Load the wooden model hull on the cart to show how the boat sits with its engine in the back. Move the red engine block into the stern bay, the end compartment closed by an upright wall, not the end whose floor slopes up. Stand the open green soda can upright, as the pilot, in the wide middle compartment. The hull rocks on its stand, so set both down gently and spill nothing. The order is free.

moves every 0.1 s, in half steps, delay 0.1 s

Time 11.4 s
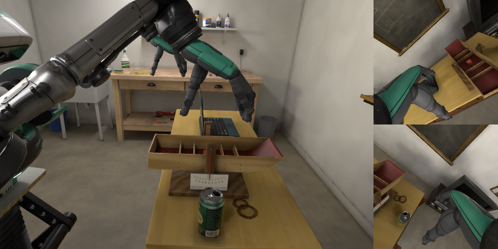C522 R508537359500600500600500496096t515488623i521606624m504606625r487607622l472604602e435530303 L478539477500600500400500503096t515512623i521394624m504394625r487393622l472396602e397546507

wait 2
Li501500500r500511501l500502501
Li502500500m501500500r500542494l502524507
Li502500500m502500500r502563467l506554496
Lr503549448l507560468
Ll505537455
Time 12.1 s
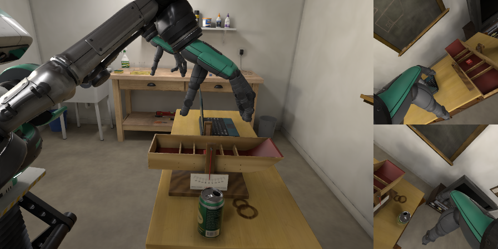C522 R508537359500600500600500496096t515488623i521606624m504606625r487607622l472604602e435530303 L478539477500600500400500503096t515512623i523394624m505394625r489451601l476439605e397546507

Lr501503481l501510466
Ll500500486
Li501502501r500500495l500499494
L502502496500502500500t500494501i500509501m500506500
L506504492500506500500t500489501i500514501m500512500
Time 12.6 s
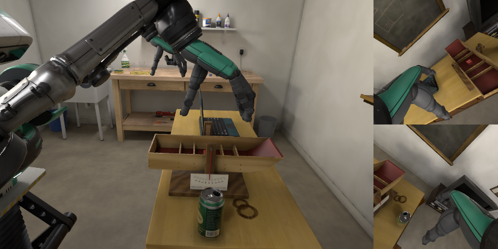C522 R508537359500600500600500496096t515488623i521606624m504606625r487607622l472604602e435530303 L478539477500600500400500503096t515512623i523395624m506394625r490460569l479462562e397546507

L514510482500514500500t500488501i500512500m500512500
L522518474500522498500t500488500i500504500m500512500
L530524464502530498500t500495500i500504500m500505500
L536528458502534498500t500496500m500504500
L538528454502538498500t500493500i500504500m500503500r500500499l500500499
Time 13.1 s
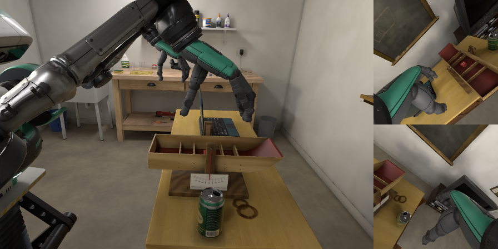C522 R508537359500600500600500496096t515488623i521606624m504606625r487607622l472604602e435530303 L483543471500600501402500521071t515496624i523411626m506410625r490460566l479461560e400547506

L538530454500538498500t500498500i500501500m500502500r500499500l501500500
L538530454500538498500t500495500i500502500m500503500r500500499
L538532452500538498500t500502500i500499500m501500500r500500501
L540530454502540498500i500499500
L540530454502540496500m500499500
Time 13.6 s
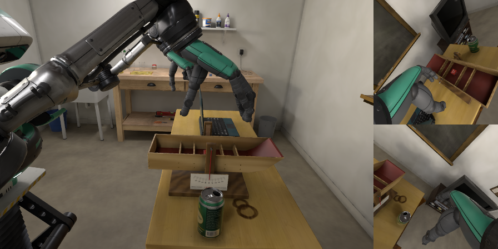C522 R508537359500600500600500496096t515488623i521606624m504606625r487607622l472604602e435530303 L493551459502600501415501553064t515492624i523413626m506413625r490460566l479461560e409550502

L538530454500538496500
L538530454500538498500
R498498500 L538530454502538498500
L540530452502538498500
L540530452500538498500e544502458
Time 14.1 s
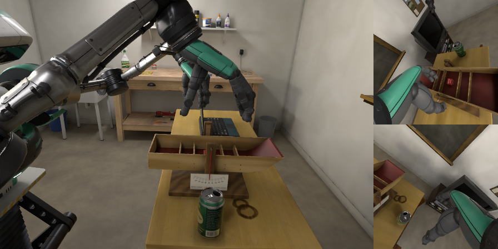C522 R508537359500600500600500496096t515488623i521606624m504606625r487607622l472604602e435530303 L504559447504600502438501579067t515494624i523412626m506413625r490460567l479461560e421553494

L538530454500538498500
L536530456502538496500r500500499
L534538460502536496500
L528546466500536498500
L522554474500536498500
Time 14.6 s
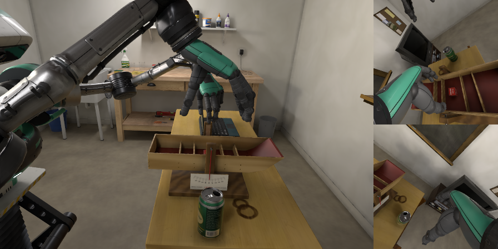C522 R508537359500600500600500496096t515488623i521606624m504606625r487607622l472604602e435530303 L513568436506600501468501595067t515494624i523412626m506413625r490460566l479461560e432554482

L514564484502534498500
L508574492502534496500
L504576496502532498500
L500574498500528498500
L500560498500522498500
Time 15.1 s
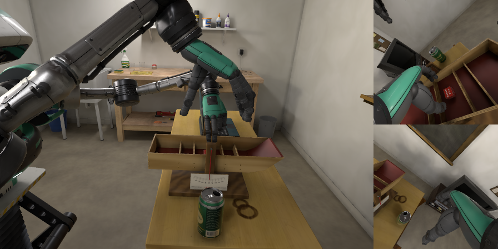C522 R508537359500600500600500496096t515488623i521606624m504606625r487607622l472604602e435530303 L516586433508600500497500600067t515494624i523412626m506413625r490460566l479461560e437559474

L500544500500516498500
L498524500502510500500
hold
hold
L500498500
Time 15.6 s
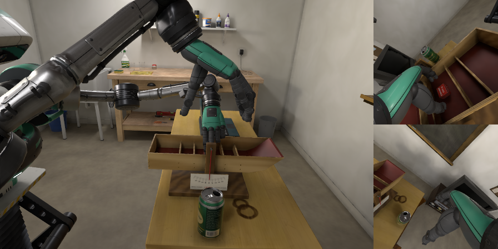C522 R508537359500600500600500496096t515488623i521606624m504606625r487607622l472604602e435530303 L516594433508600499508500600067t515494624i523412626m506413625r490460566l479461560e438562471

hold
L500500500t500496500i500502500m500503500
L500508498500496500500t500495500i500504500m500505500
L498516498500494498500t500495500m500505500
L498528498t500495500i500504500m500505500
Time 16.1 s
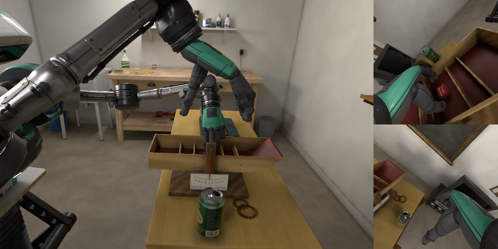C522 R508537359500600500600500496096t515488623i521606624m504606625r487607622l472604602e435530303 L516595432508600500506500600060t515490624i523415626m506416625r490460566l479461560e438563471

L498534498500496500500t500496500i500504500m500505500e492512510
L498530498t500496500i500505500m500505500
L498520500t500496500i500505500m500505500
L498510500t500496500i500505500m500505500
Lt500496500i500505500m500505500
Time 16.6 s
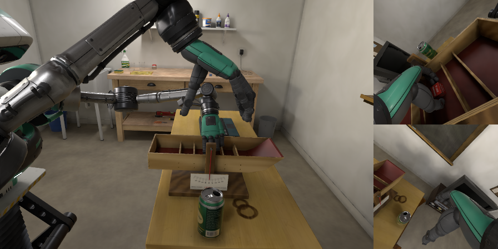C522 R508537359500600500600500496096t515488623i521606624m504606625r487607622l472604602e435530303 L516602432509600500504500600046t515484624i523422626m506424625r490460566l479461560e437566473

Lt500496500i500505500m500505500
Lt500496500i500506500m500505500
Lt500496500i500506500m500505500
Lt500496500i500506500m500505500
Lt500496500i500506500m500505500
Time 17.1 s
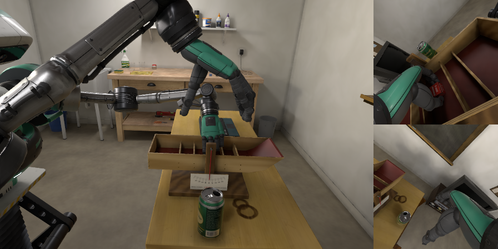C522 R508537359500600500600500496096t515488623i521606624m504606625r487607622l472604602e435530303 L516602432509600500504500600032t515478624i523431626m506432625r490460566l479461560e436566473

Lt500495500i500506500m500501500
Lt500498499i500502499m500501499
L500500500t500491498i500504498m500504498r500500499l500500499
Lt501485496i499507497m500508497r500500497l500500497
Lt501482496i499509498m500509497
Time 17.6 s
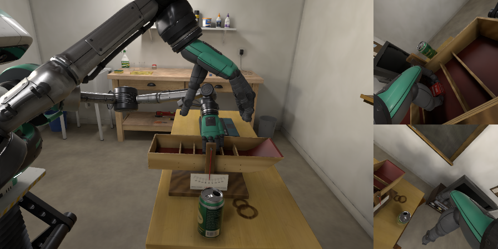C522 R508537359500600500600500496096t515488623i521606624m504606625r487607622l472604602e435530303 L516602432509600500504500600028t515477624i524434625m506434625r490460565l479461559e436566473

L500496500i499508498r500500497l501500497
L500484500r500500497l501500497
L498470500r500500497
L494450500r500500497l500500498
L484438500r500500497l500500498
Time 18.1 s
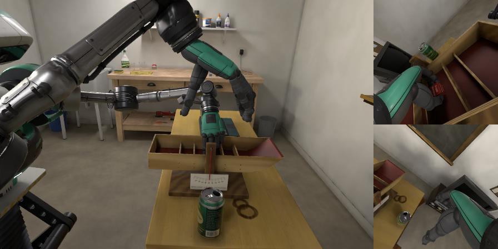C522 R509537359500600500600500496096t515488623i521606624m504606625r487607622l472604602e435530303 L516599432509600500504500600027t515476624i524434625m506434625r491460560l480461555e437565473

L454442502
L424460504
L402482506t502483496r499499499l500499499e436512580
L392492506
L388502506
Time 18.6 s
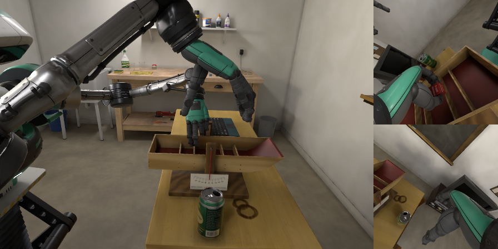C522 R508537359500600500600500496096t515488623i521606624m504606625r487607622l472604602e435530303 L500588433510600500504499600027t516476624i524434625m506434625r490460558l479460552e429565485

L396506504r500499499l500499499
L420524504
L446540502
L472542500r500498499l500499499
L490530500
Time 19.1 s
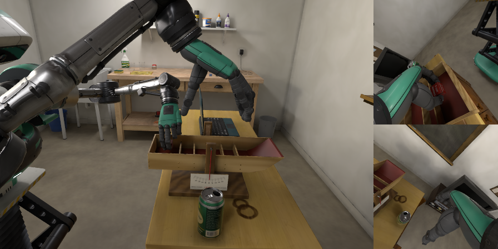C522 R508537359500600500600500496096t515488623i521606624m504606625r487607622l472604602e435530303 L480594434509600500504499600027t516476624i524434625m506434625r490459557l478459551e412566499

L498516500
hold
L500498500
hold
hold
